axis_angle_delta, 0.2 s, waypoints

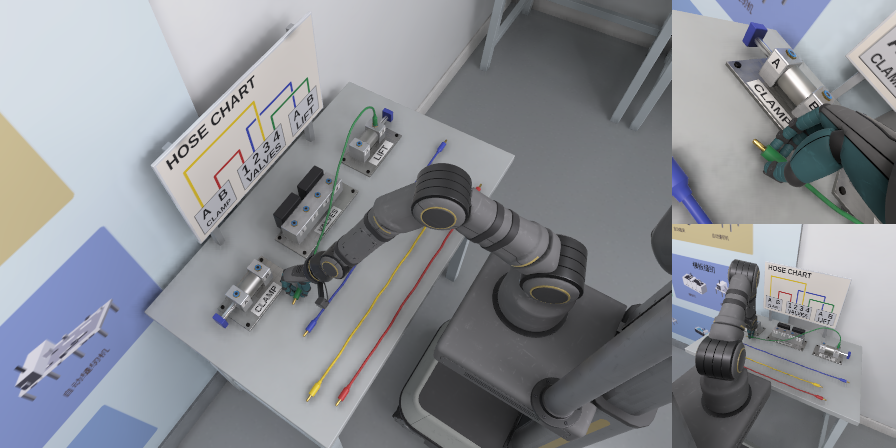R 522 208 12, -2 11 -99, 97 22 1, 14, tips 13 26 105, 20 51 105, 5 53 105. Base. Camera 110 510 1152, 33 -38 -86, -82 -56 -7

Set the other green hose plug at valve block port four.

position: -0.1 0.0 -0.3; rotation: -0.07 1.00 0.04 0.3; gripper: 0.8; thumb: 0.0 0.2 0.0; index: 0.0 -0.1 0.0; middle: 0.0 -0.4 0.1
base: 0.0 0.0 0.0
